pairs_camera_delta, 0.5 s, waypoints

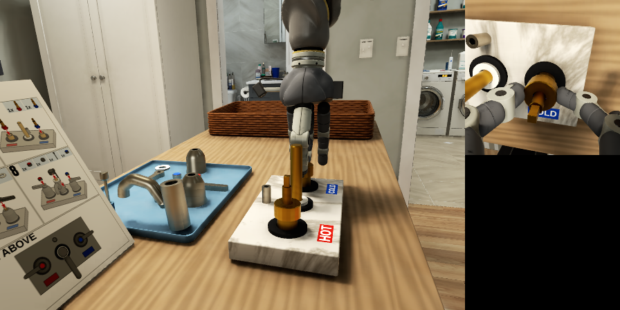R 137 13 627, -2 99 13, 33 -12 94, 32, tips 0 -31 177, 30 95 176, 0 24 176, -30 95 176. Base. Camera 1117, -5 -96 -28

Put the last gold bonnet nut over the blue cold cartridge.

position x=+1 y=+1 z=-2 rotation rx=-0.9 ry=+58.5 rz=+7.0 grip=-15 thumb thumb_x=+0 thumb_y=+20 thumb_z=-7 index index_x=+0 index_y=+0 index_z=+0 middle middle_x=+0 middle_y=-23 middle_z=-8 ring ring_x=+0 ring_y=+1 ring_z=+0 | base forward=+0 left=+0 turn_left=+0.0
